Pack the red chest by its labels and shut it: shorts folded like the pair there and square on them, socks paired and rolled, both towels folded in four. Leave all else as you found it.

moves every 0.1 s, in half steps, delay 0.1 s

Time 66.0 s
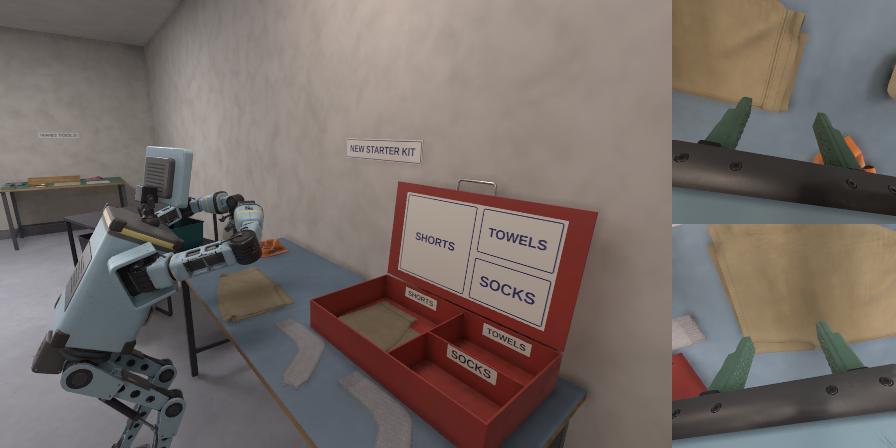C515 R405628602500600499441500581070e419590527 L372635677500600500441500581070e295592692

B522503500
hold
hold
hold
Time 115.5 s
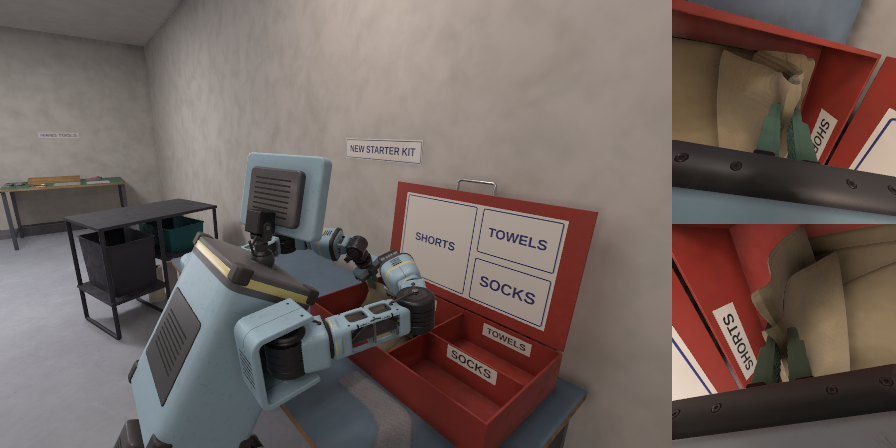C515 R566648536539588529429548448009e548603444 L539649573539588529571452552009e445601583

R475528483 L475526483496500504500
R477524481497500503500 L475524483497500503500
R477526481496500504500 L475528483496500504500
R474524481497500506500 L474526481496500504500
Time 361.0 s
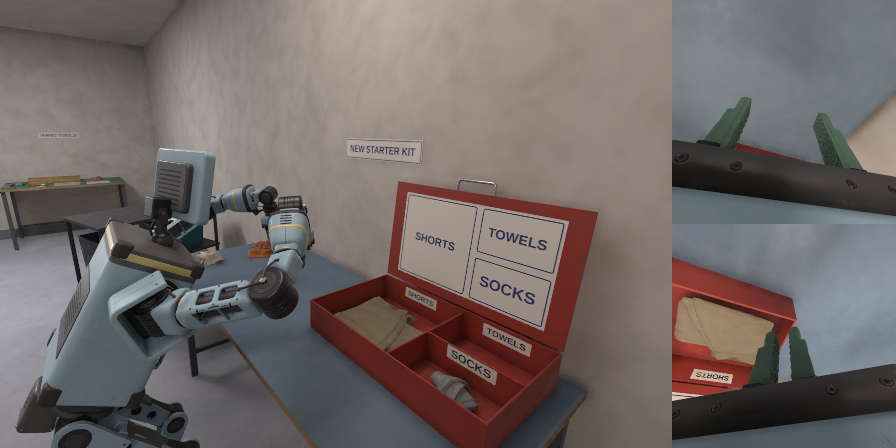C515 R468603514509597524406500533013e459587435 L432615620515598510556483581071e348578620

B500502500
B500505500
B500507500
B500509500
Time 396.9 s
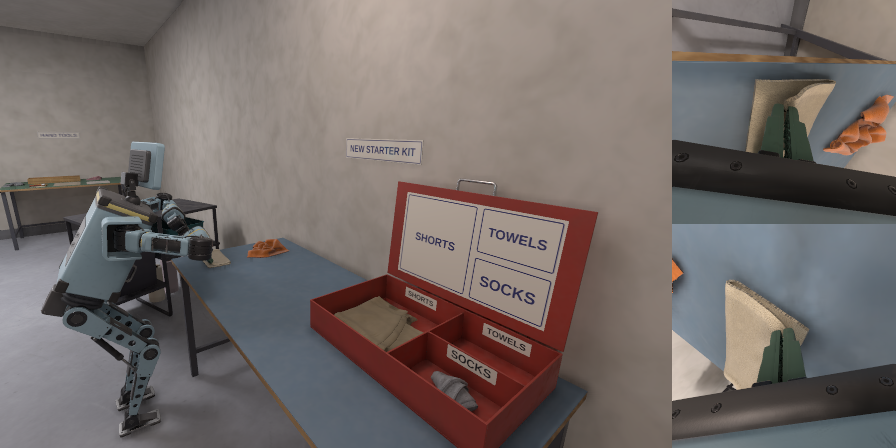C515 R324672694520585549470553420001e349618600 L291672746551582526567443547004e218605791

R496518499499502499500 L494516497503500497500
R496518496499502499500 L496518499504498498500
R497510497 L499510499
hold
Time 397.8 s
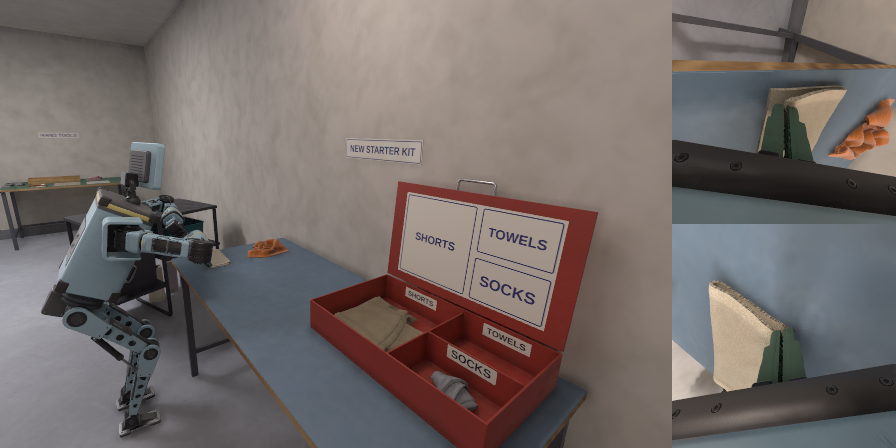C515 R323676693522585547471552420001e349621601 L289676745552581529566441547006e221608791

R505496507 L504496504
R503496506500500500525 L506496503500500500509
R502496507 L506494503
R502496504 L504494501499500501503
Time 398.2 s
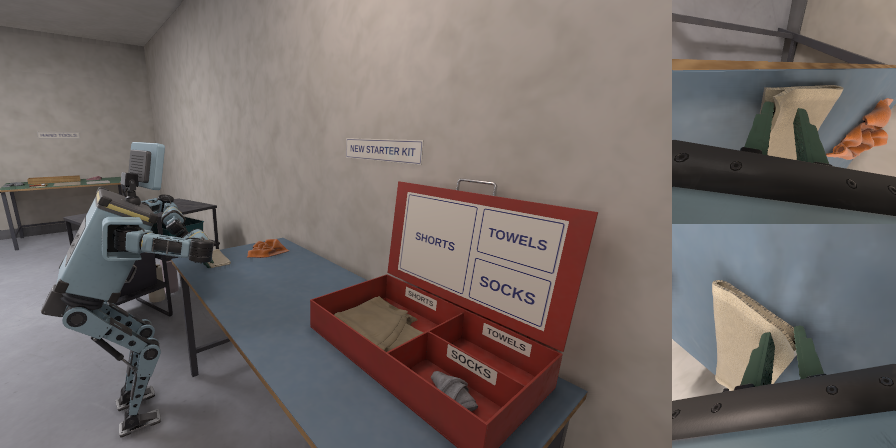C515 R324676695522585547471552420023e349621603 L290675745552581529566441547024e220608791

R497492494493500502500 L494492497495500506500
R494488483485500505506 L486488492492500512503
R492486479483500506500 L481486488491500513500
R494484480483502506504 L484484488491500516504
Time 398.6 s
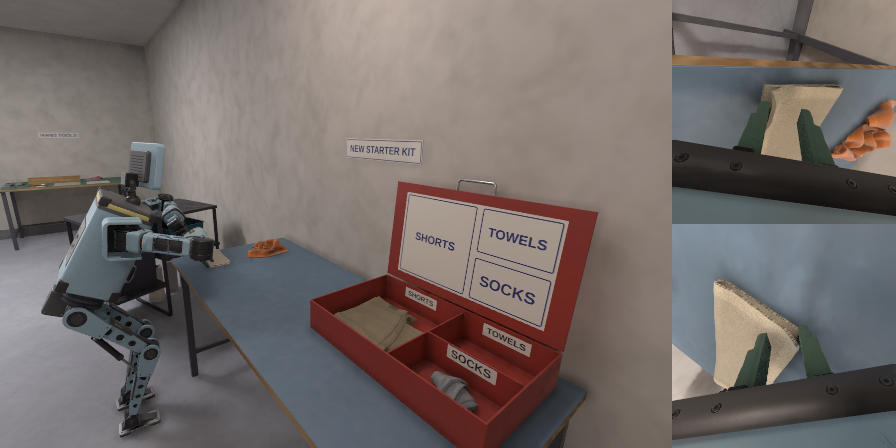C515 R323674694521588543470547417032e350619604 L289673745548584526569446549032e219606791

R502474489486512509500 L494476497491496516500
R513462498491522510504 L506464511492494514504
R516458504492526509500 L511458518493492513500
R516456504492526509505e502468518 L511458518493490513505e503464494
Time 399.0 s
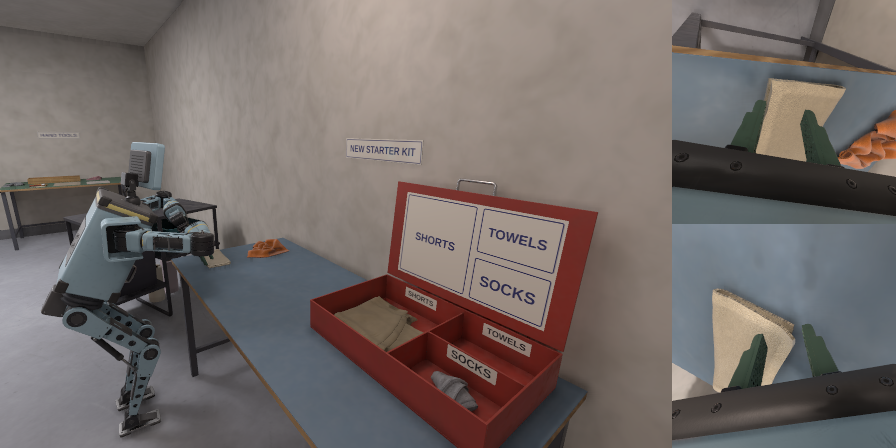C515 R324668691518593532460536416040e350614606 L288668745537590521573458554040e219601791

R516456504492526509500e501468517 L509460517494490516500
R517458505493528510500e499470516 L512458517493490513500
R525462512495528509500e501480514 L525460520493488507500
R533464517497526506500e499484516 L536466525493484505500
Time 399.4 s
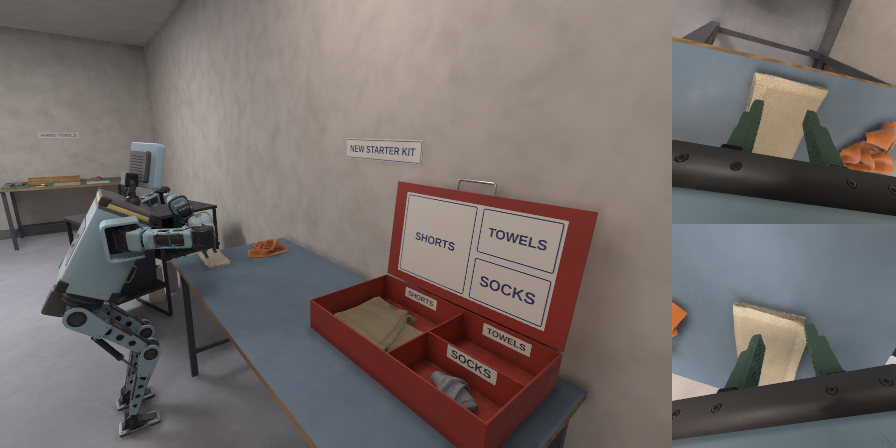C515 R327659692517596524443529423045e350607610 L290659748527594518572467561045e219593790

R538466518499526504500 L542466525493482502500
R538464518499526504503 L542466525494482500503
R535468518499526504500 L541468527494482500500
R538466521500528503500 L542466528494482500500
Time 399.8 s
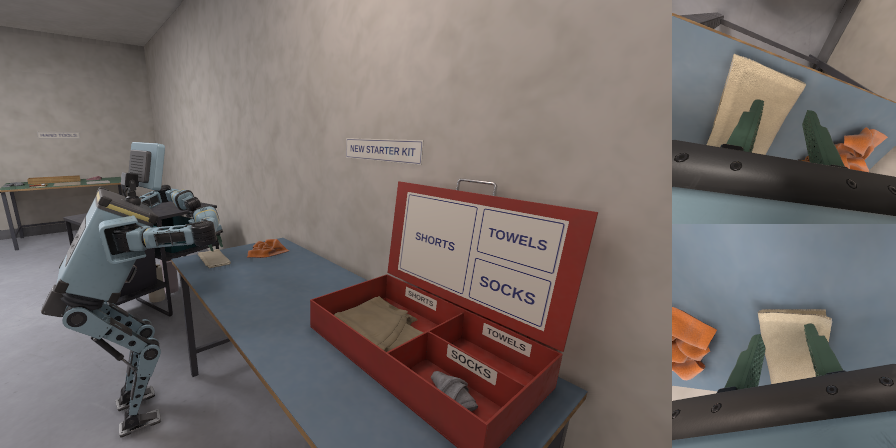C515 R335651696516597518426524438046e350604614 L299651754522596516564473572046e222591788

R538466521499528504500 L542466528494482500500
R538466521500526506500 L542466525494482500500
R538466518499526504500 L542466525494482500500
R538466518499526504500 L541466527494480500500
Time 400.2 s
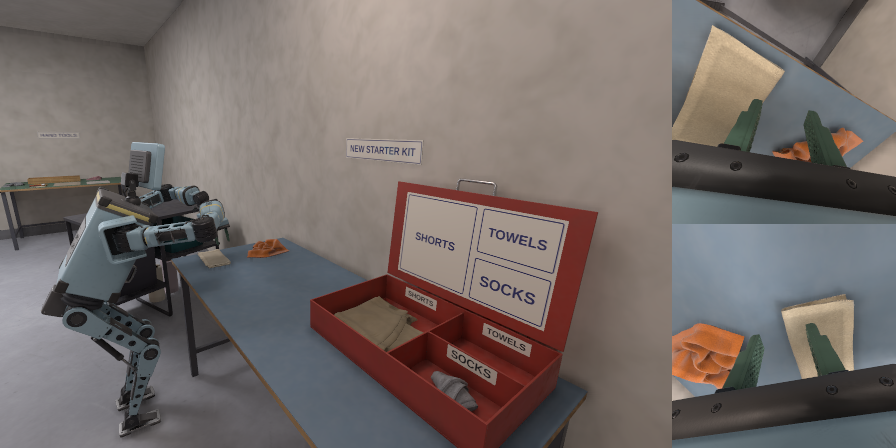C515 R343643700515598514413520454048e349600618 L308643760519597514554477581048e227589785

R536466520499526504500 L541466527494480500500e526482481
R535468518500524503500 L538470524494484500500
R520480511501516501500 L525480515497490500500
R506494503
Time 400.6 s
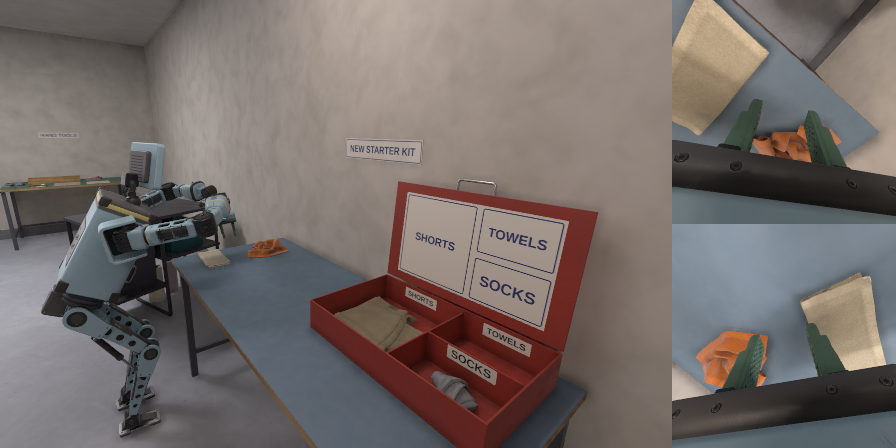C515 R350637704514598510406517470048e348597624 L316637765517598513543481588048e233586781

L500500500
hold
hold
hold
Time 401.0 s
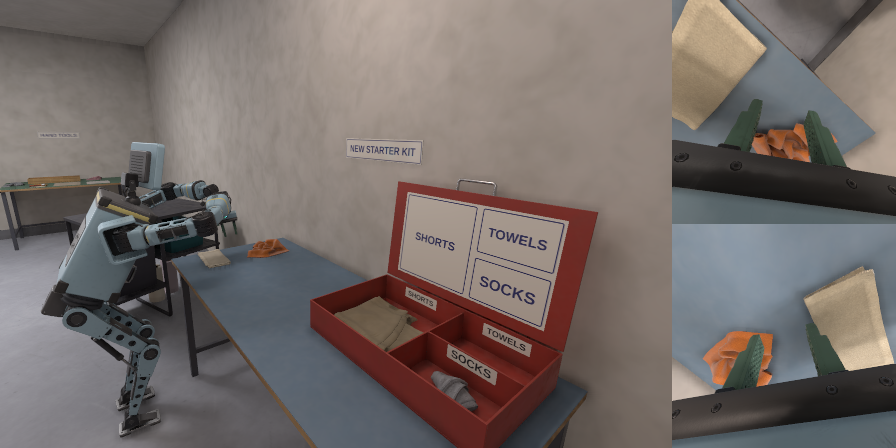C515 R352635705514598510405516475048e348597624 L317635766517598512540482590048e234586781

R506510508503514500500e499498504 L499498504500504500500
R509516517504530501500e496496516 L496496510501510501500
R508518521504536501500e496502519 L495496512501510501500
R508520521506536500500 L493496513501510501500
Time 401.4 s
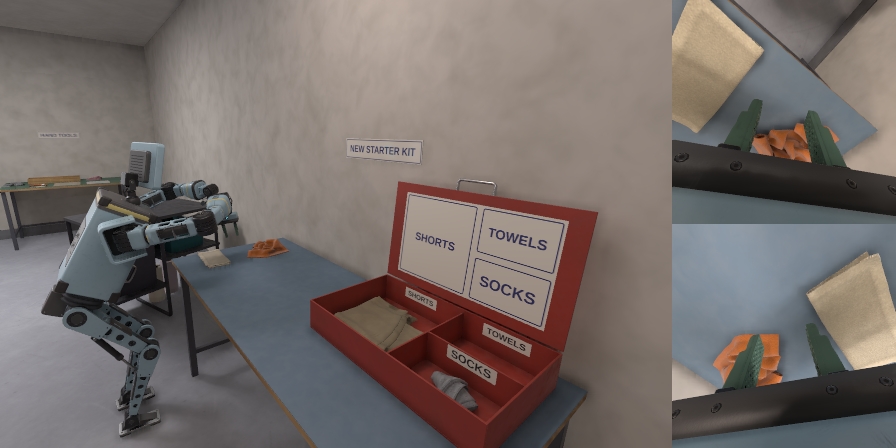C515 R353637707515598510402516489048e347596626 L317635767517598512544482588048e234586781

R511518521507536498500 L495492512501510501500
R509518519506534500500 L493494510501510501500
R509518519506534500500 L493496510503510500500
R508518521506536500500 L495496512503510500500
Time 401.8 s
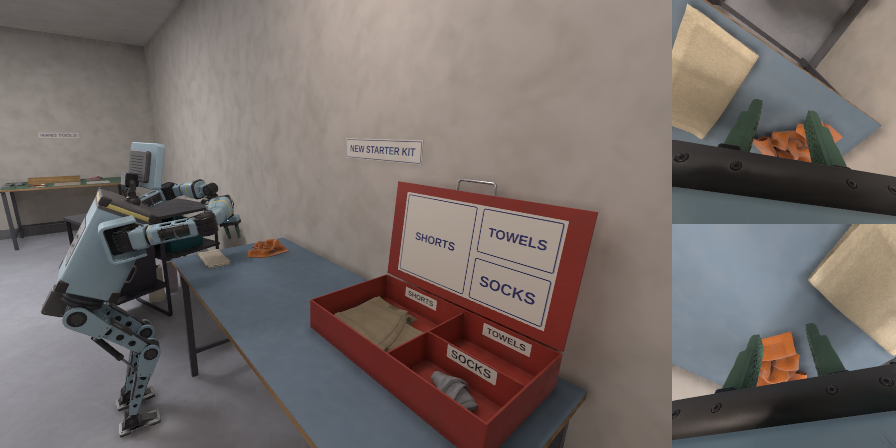C515 R355641711518598510403516517048e347598630 L315633770517598512551481584048e232586782

R508518521506536500500 L496494510501510501500
R509518519506534500497 L495494512501510501500
R509518519507534501500 L495494512501510501500
R509518519507536501500 L495494512501510501500
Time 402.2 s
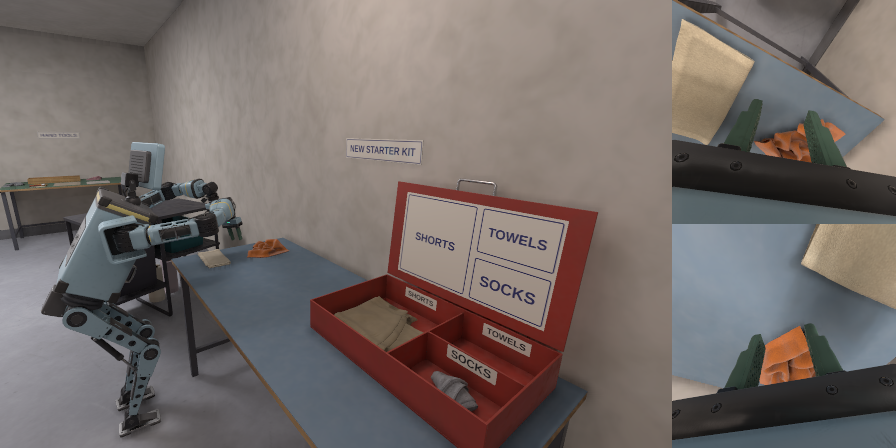C515 R357646716520598509411515543045e346600635 L314632772517598512558480579048e230586783

R508518521506536500500e492504520 L495494512501510501500
R509518519506536500500e492502520 L495496512503510503500
R508516521506534500500 L493496510504510501500
R509518519506534500500 L495494509503510500500
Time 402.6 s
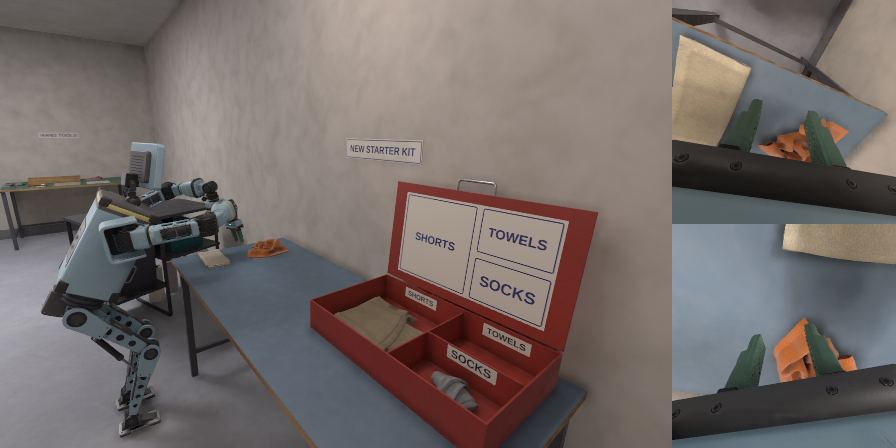C515 R359650720522597507426512566045e344602640 L313631775516598512564480574048e229587784

R509518519506536500500 L495492512501510501500
R509518519506536500500 L495494512501510501500
R511518521506534500500 L495496512501510501500
R509518519506534500497 L495496512501510501500
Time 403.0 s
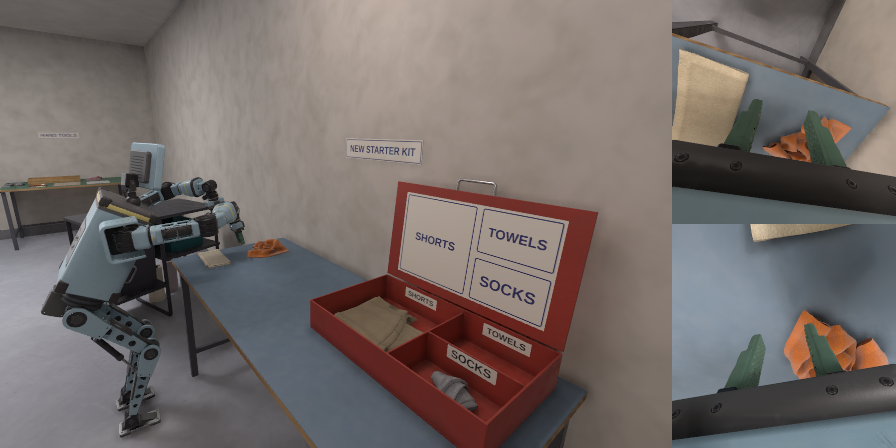C515 R361654725523597505447508584045e342604645 L312630777517598512570479569048e228587784

R508518521507536498500 L495496512501510501500
R508516521507536498500 L493496510501510501500
R509516519507534501500 L493494510501510501500
R509518519507534501500e484506526 L495494512503510500500
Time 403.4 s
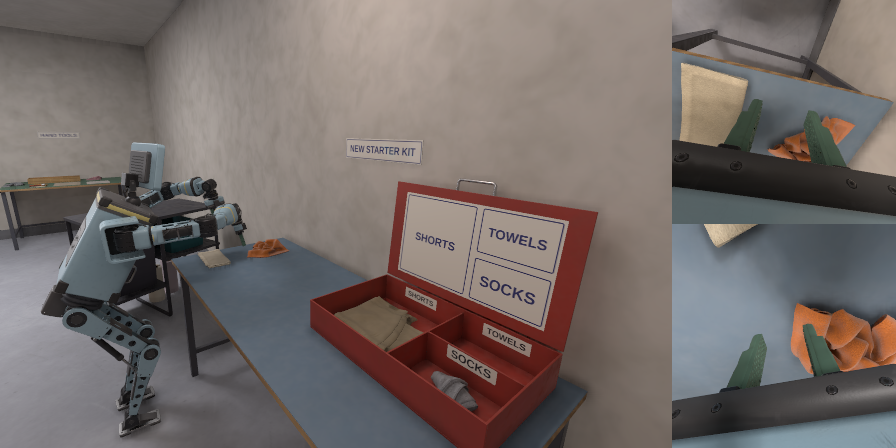C515 R363658729524597503472504596042e339607651 L311629780517598512575480563048e226587785

R511518521506534500500e480504528 L495494512503510500500
R509518519506532500500e480508531 L496496510501510501500
R509526514503520500500 L497498506
R512530505
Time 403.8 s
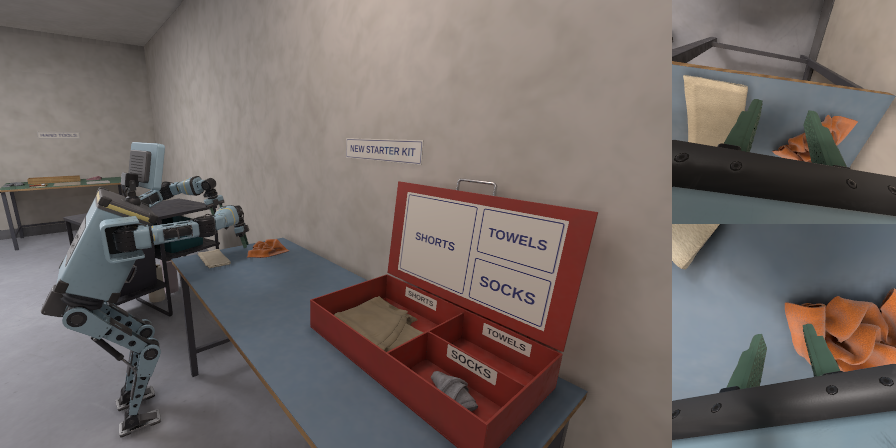C515 R364662733524597501494501600042e334609658 L310628782517598512579479557048e225586786

R511534500
R511532500501500499500
R511534500
R513532501
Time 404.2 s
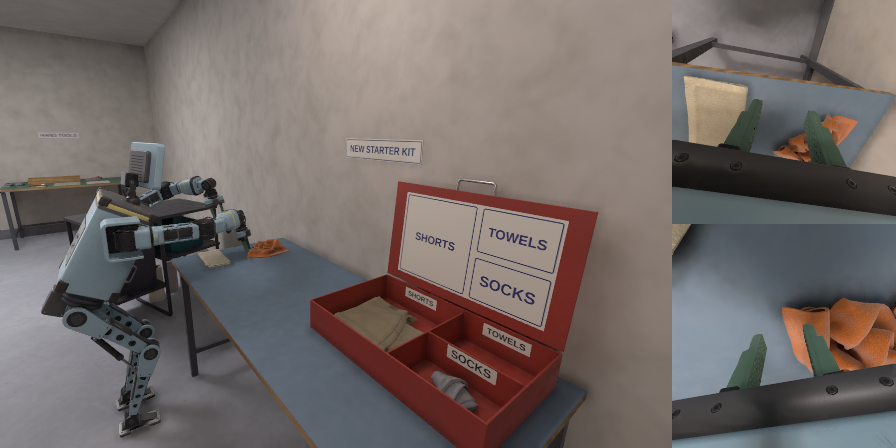C515 R367669734524597500497500600042e333613659 L309628782517598512580479557048e225586786

R507526501
R501522501
R500518500
R500518500
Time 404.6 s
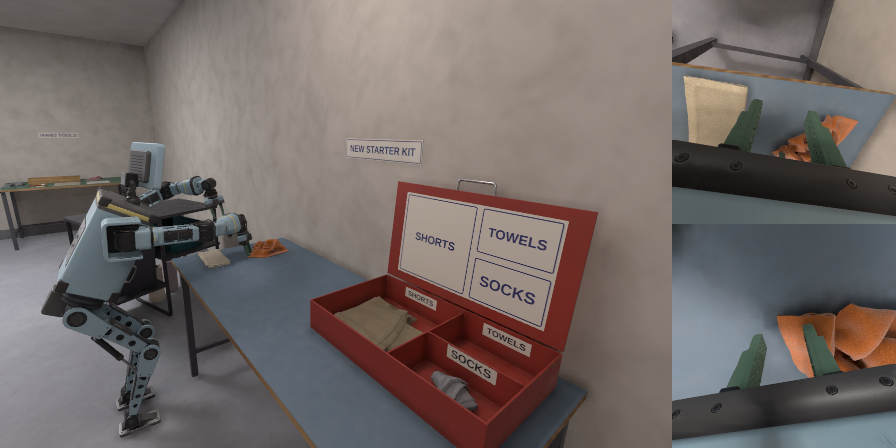C515 R368675734524597501497500600042e332616660 L309628782517598512580479557048e225586786

R500518500
R500518500
R500510500
hold
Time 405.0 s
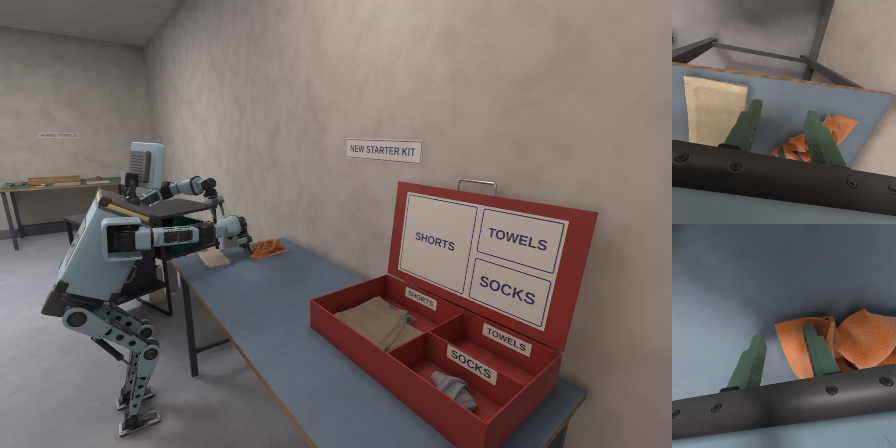C515 R368679734525597501497500600042e332618660 L309628782517598512580479557048e225586786

R500504500
hold
R500504500499500501494
R499504501
R499504504499500501494
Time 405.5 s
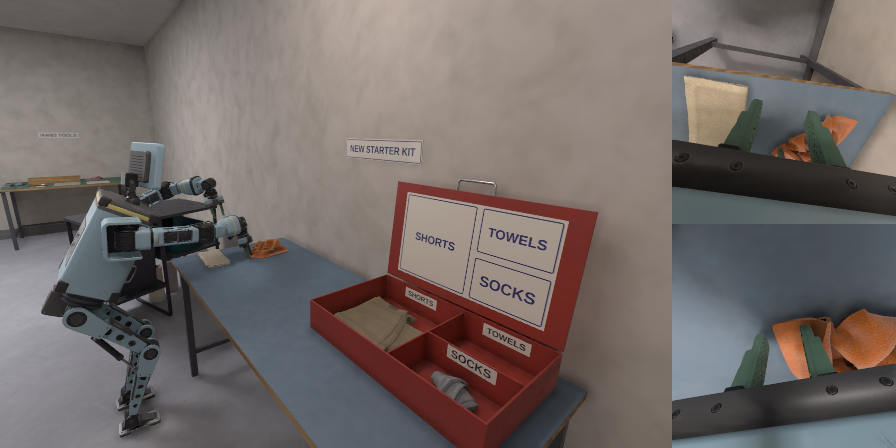C515 R369679734524597501497500600036e332618661 L309628782517598512580479557048e225586786

R499502507
R500504506500500500495
R500504506
R500502506499500499494
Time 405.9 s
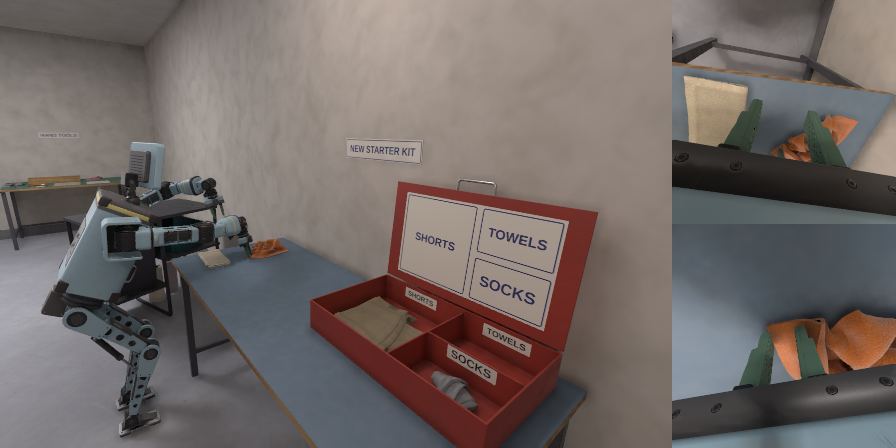C515 R368679735524597501497499600025e331618662 L309628782517598512580479557048e225586786

R499502507
R499504507499500501495
R500504506
R500502506500500500493
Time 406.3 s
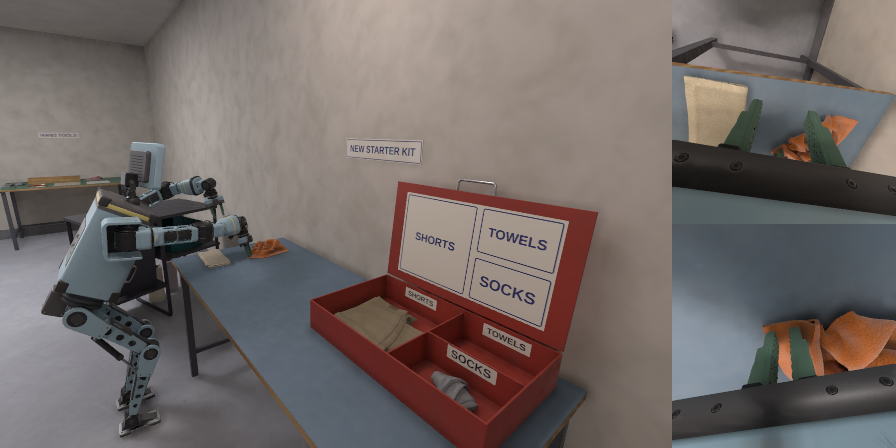C515 R368679737524597501497500600014e329618664 L309628782517598512580479557048e225586786

R499502510500500500493
R499502510500500500495
R499502507
hold
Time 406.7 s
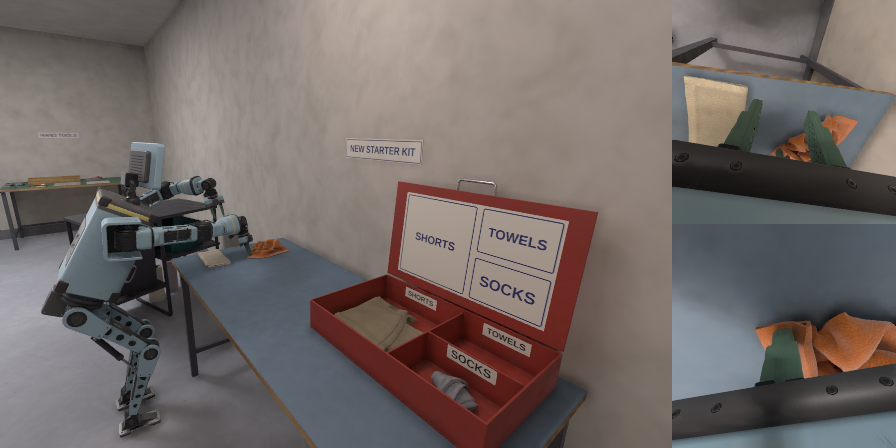C515 R368679738524597501497500600000e326618667 L309628782517598512580479557048e225586786

hold
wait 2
R499498499501500501510
R498492496503500500500
R500490492504500501500
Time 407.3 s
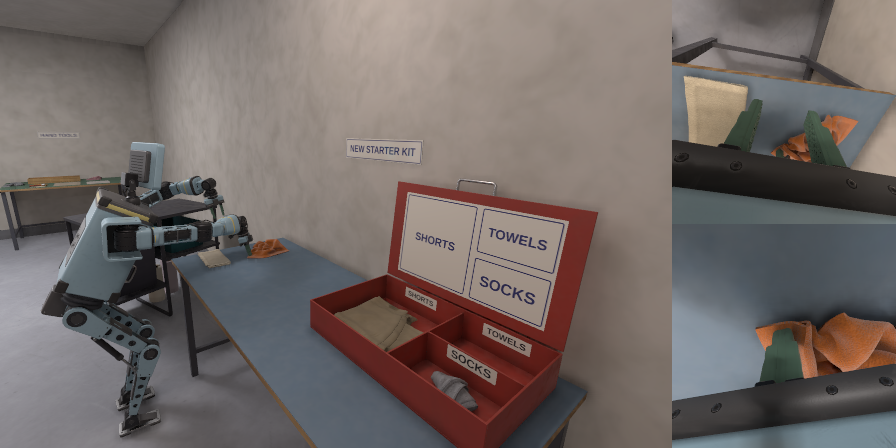C515 R368679738524597501497500600000e327618667 L309628782517598512580479557048e225586786

R498490490504500501513
R498494487507500501500e530492465
R499500483510500504513
R501504482512500505500
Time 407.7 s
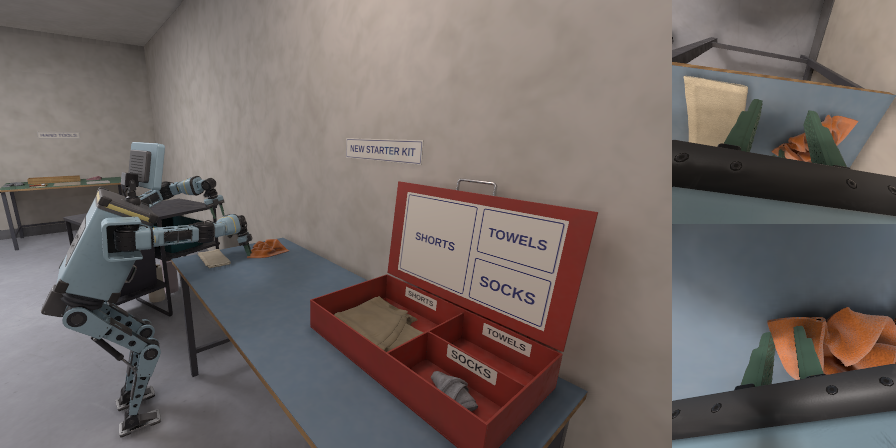C515 R368677737524597504497496600023e332617660 L310628782517598512580479557048e225586786

R499504483510500507500
R500508489507498504500
R500512497
R499514501500500500500
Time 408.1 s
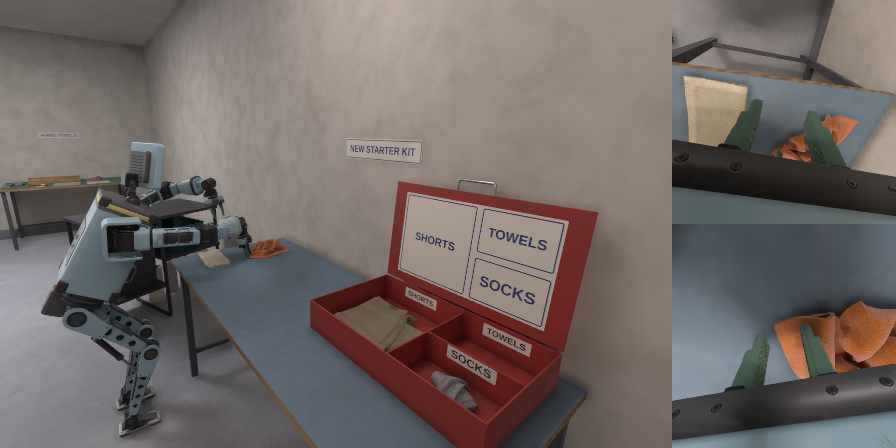C515 R368678733521597513497488599036e338618652 L310628782517598512580479557048e225586786

R499512501
R500508500
L500500500
hold
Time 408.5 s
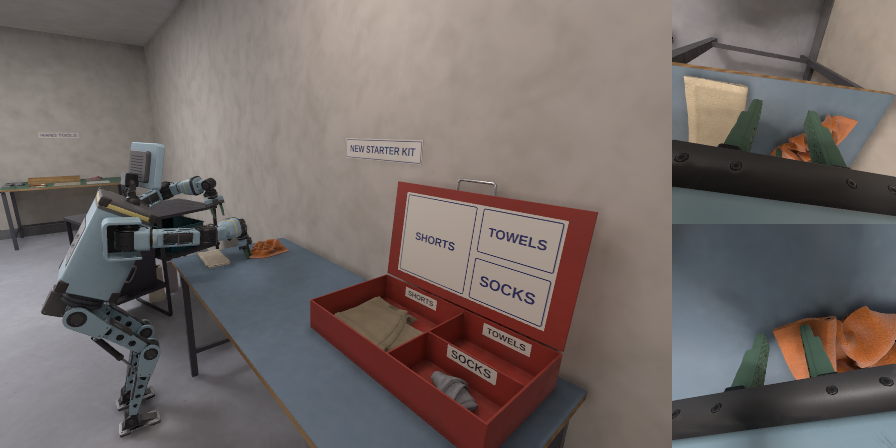C515 R368680733521597513497488599036e338620652 L309628782517598512580479557048e225586786

hold
R501504501500500500496
R500506503500500500492
R499506504
R500506506499500501495
R499506507
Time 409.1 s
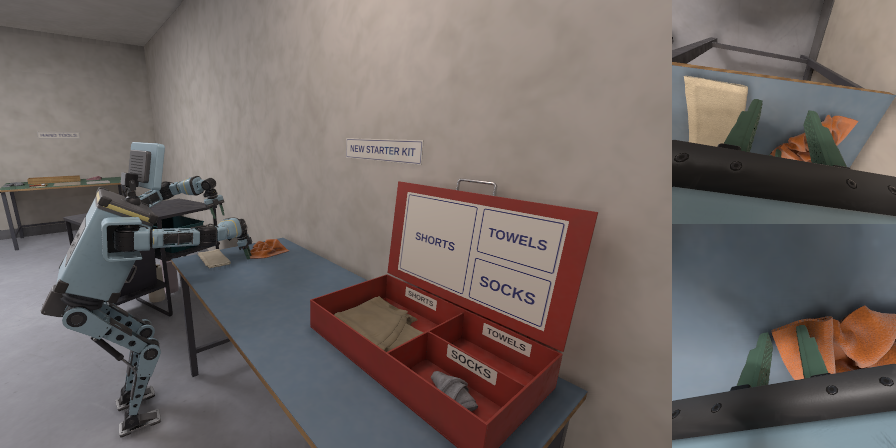C515 R368680733521597513497488599028e337620652 L309627782517598512580479557048e225586786

R500504506500500500495
R500504506
R500504506500500500495
R500504506
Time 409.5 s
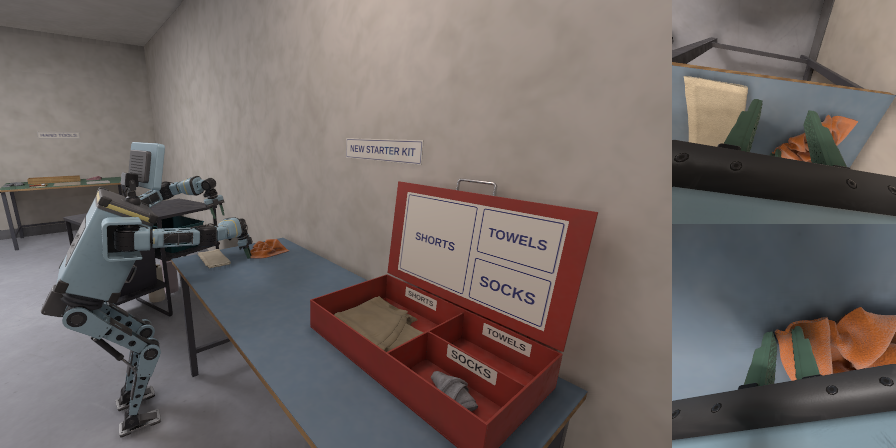C515 R368680734520597513497488599018e336620654 L309628782517598512580479557048e225586786

R500506506500500500493
R499504510500500500493
R499504510
R499504507
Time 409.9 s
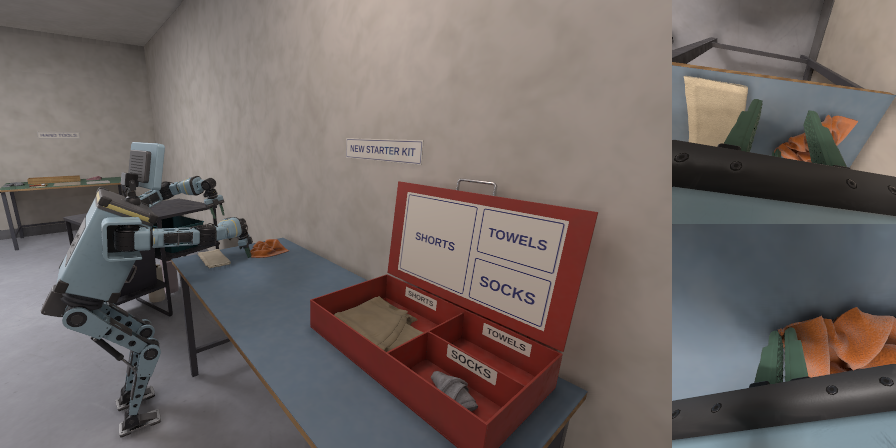C515 R368680736520597513497487599005e335620656 L309627782517598512580479557048e225586786

hold
hold
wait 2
R504490493494494500500
R508474483490488499500
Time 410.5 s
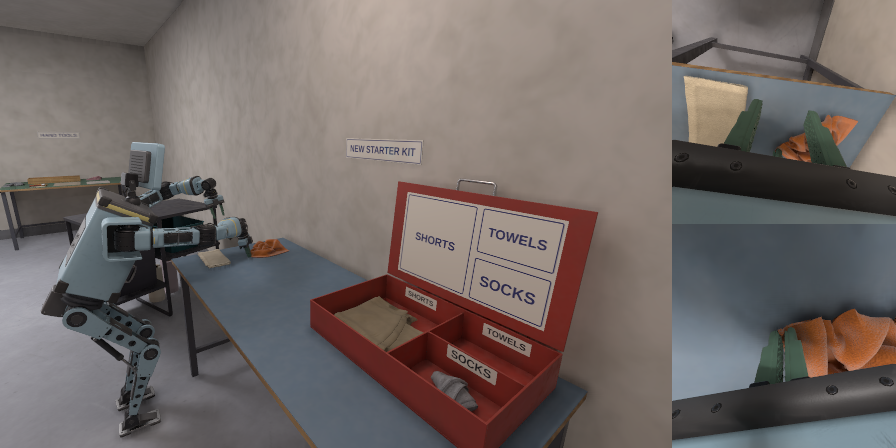C515 R368680737520597513498487599005e335620657 L309628782517598512580479557048e225586786

R508466480490486499500
R509466476492486500500
R515480463493482499500
R523494448494476500500e531490449
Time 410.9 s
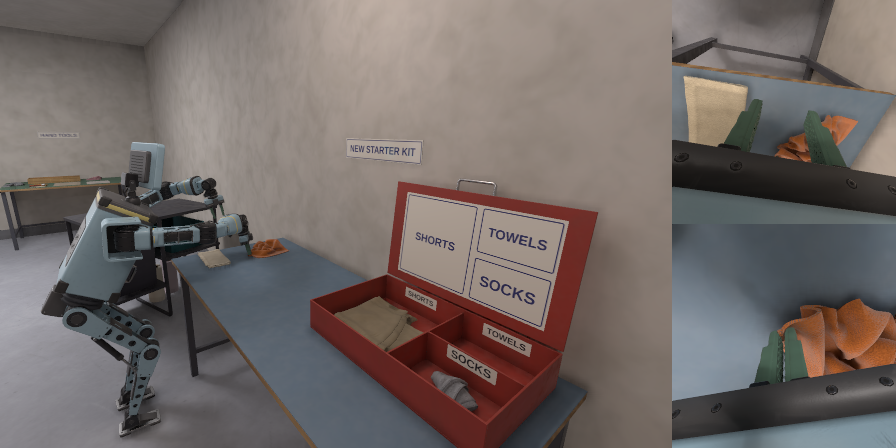C515 R369673733520598508488494599005e336616655 L309628782517598512580479557048e224586786

R526500442496474502500
R527498444496474502500
R526500442494474503500
R526500442496474502500
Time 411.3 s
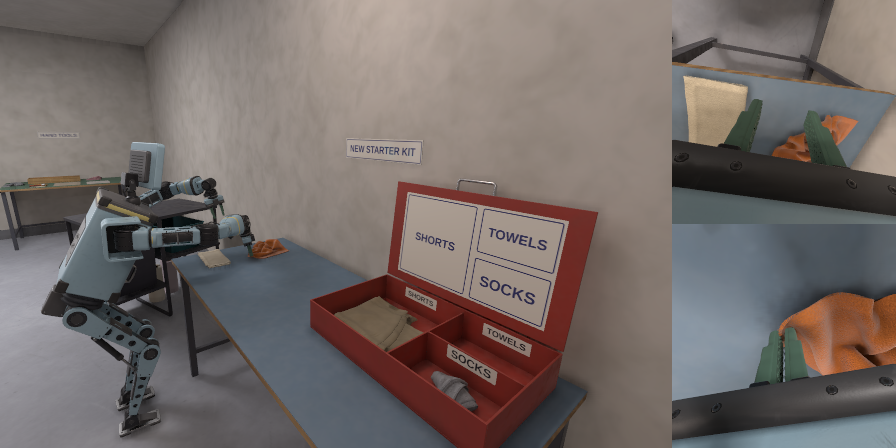C515 R375672721518598509469497595004e343615643 L310628782517598512580479557048e224586786

R526500442496474502500
R526500442496476502500
R521500435496482502500e516494441
R517500426497486503500e516494430
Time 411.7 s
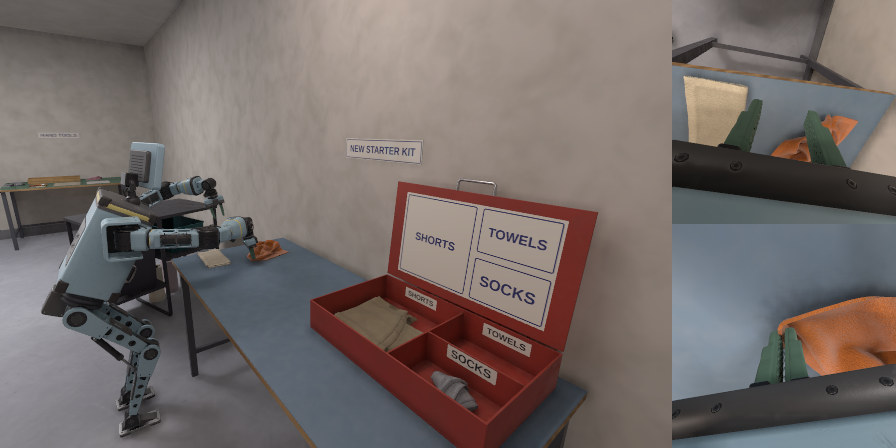C515 R381672708515598509451500587004e347615631 L309628782517598512580479557048e224586786

R515500422497488503500e511500426
R514500420497490503500e507498425
R514502420497490503500e504498428
R514500423497488503500e500498429
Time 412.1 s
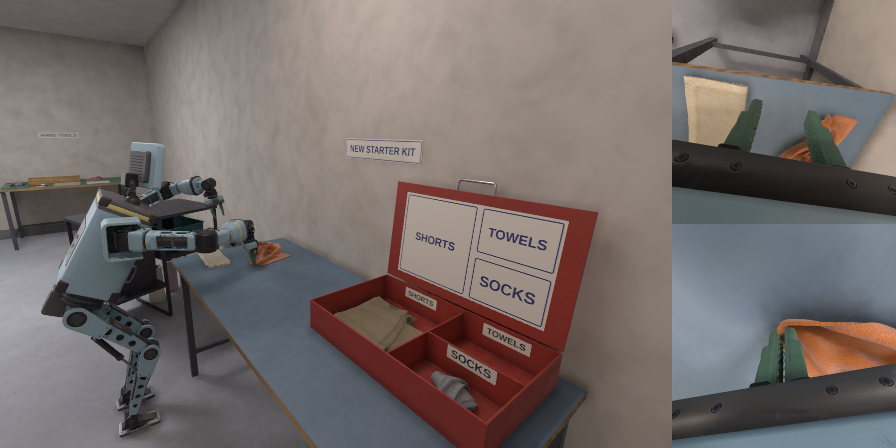C515 R384672691513599509443501582004e350615615 L309627782517598512580479557048e224586786

R514500423497488503500e497498432
R515502422499488501500e494502432
R515502422499488501500e492502435
R514500423497490503500e489496438
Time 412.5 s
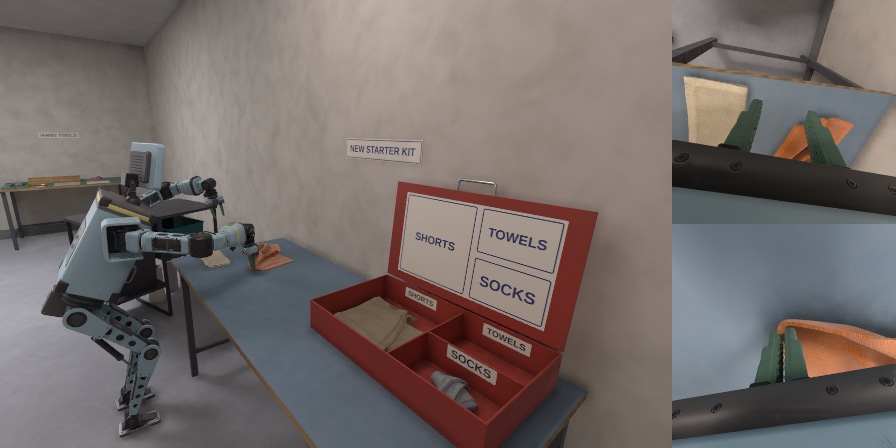C515 R388672674511599508435501576004e350615600 L309628782517598512580479557048e225587786

R514502423499490504500e489494444
R515500422497488503500
R517498423497488503500
R515500424499488501500
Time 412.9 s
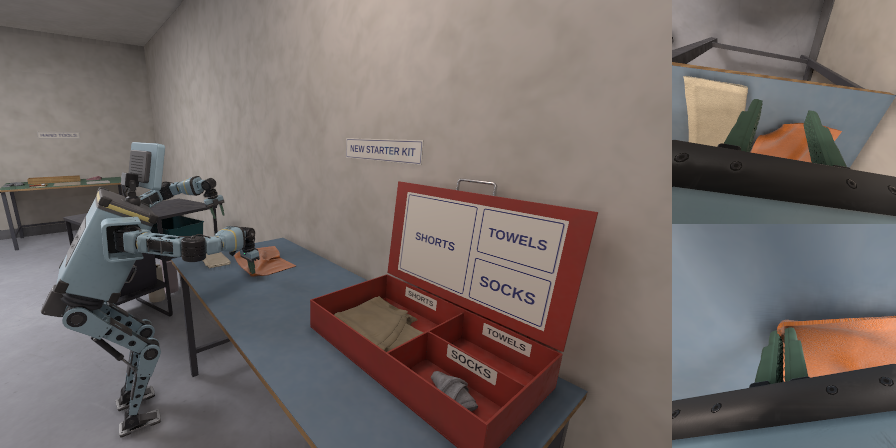C515 R391672656509599508429501570004e347614586 L309628782517598512580479557048e225587786

R515502422499488501500
R514502420497490503500
R515500422497490503500
R514500429499490501500
